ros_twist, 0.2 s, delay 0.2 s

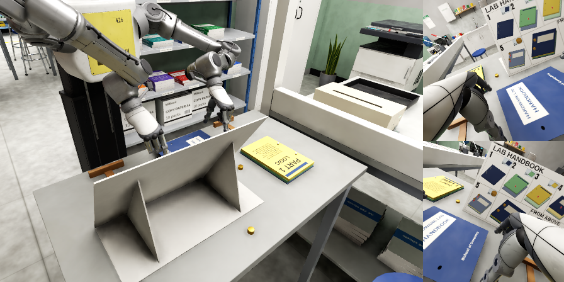R 524 -160 69, 5 20 -98, 96 -28 -1, 71, tips 9 -10 133, 17 108 136, 7 47 81, -11 43 72. L 577 77 68, -4 -21 -98, -99 17 1, 73, tips 9 10 133, 16 -112 134, 6 -47 81, -11 -43 71. Base. Camera 1055 -636 565, -48 69 -55, 81 59 4

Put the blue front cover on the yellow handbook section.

right_twist: {linear: {x: 0.000, y: 0.001, z: -0.053}, angular: {x: 0.00, y: 0.00, z: 0.00}}
right_gripper: {position: 0.071}
right_thumb: {thumb_x: 0.000, thumb_y: 0.000, thumb_z: 0.000}
right_index: {index_x: 0.000, index_y: 0.000, index_z: 0.000}
right_middle: {middle_x: 0.000, middle_y: 0.000, middle_z: 0.000}
right_ring: {ring_x: 0.000, ring_y: 0.000, ring_z: 0.000}
left_twist: {linear: {x: 0.000, y: 0.006, z: -0.054}, angular: {x: 0.04, y: 0.00, z: 0.00}}
left_gripper: {position: 0.073}
left_thumb: {thumb_x: 0.000, thumb_y: 0.000, thumb_z: 0.000}
left_index: {index_x: 0.000, index_y: 0.000, index_z: 0.000}
left_middle: {middle_x: 0.000, middle_y: 0.000, middle_z: 0.000}
left_ring: {ring_x: 0.000, ring_y: 0.000, ring_z: 0.000}
cmd_vel: {linear: {x: 0.000, y: 0.000}, angular: {z: 0.00}}
